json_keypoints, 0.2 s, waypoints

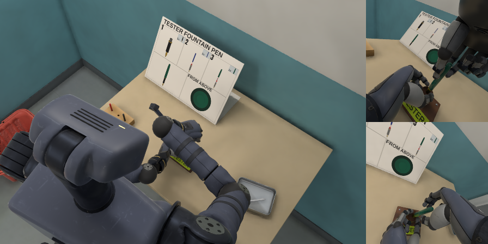R 492 7 137, 0 0 -100, 85 -52 0, 22, tips 14 29 124, 23 65 126, 6 66 125, -10 41 62, -22 39 56. L 489 11 63, 58 -65 -50, -74 -67 0, 10, tips 15 -29 124, 15 -65 125, 6 -43 71, -10 -41 61, -22 -40 56. Base. Camera -85 -262 1274, 47 24 -85, 45 -89 0
{"right": {"points": [491.8, 7.7, 256.8, 474.1, 18.2, 136.7, 509.7, -3.6, 136.8], "thumb": [14.1, 28.9, 124.4], "index": [23.4, 65.3, 125.8], "middle": [6.4, 66.1, 125.5], "ring": [-9.9, 40.6, 61.8], "little": [-21.9, 39.4, 56.4]}, "left": {"points": [419.4, 88.7, 122.7, 477.8, 1.1, 63.0, 500.4, 21.4, 63.1], "thumb": [14.7, -28.8, 124.4], "index": [15.5, -65.3, 125.5], "middle": [6.1, -43.1, 71.2], "ring": [-10.1, -40.9, 61.5], "little": [-21.8, -39.8, 55.7]}, "base": [0.0, 0.0, 0.000]}

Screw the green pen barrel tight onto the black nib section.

{"right": {"points": [492.5, 7.1, 256.9, 472.7, 13.9, 136.8, 512.6, -0.5, 136.9], "thumb": [14.3, 28.8, 124.5], "index": [23.8, 64.9, 125.9], "middle": [6.5, 65.8, 125.4], "ring": [-9.9, 41.6, 64.8], "little": [-20.9, 39.4, 57.3]}, "left": {"points": [419.9, 89.1, 124.0, 478.0, 1.9, 63.7, 500.0, 21.7, 63.6], "thumb": [14.8, -29.2, 124.7], "index": [15.5, -64.0, 125.6], "middle": [6.1, -43.1, 73.2], "ring": [-9.7, -41.3, 63.9], "little": [-21.7, -40.0, 56.9]}, "base": [-0.4, -0.1, 0.000]}
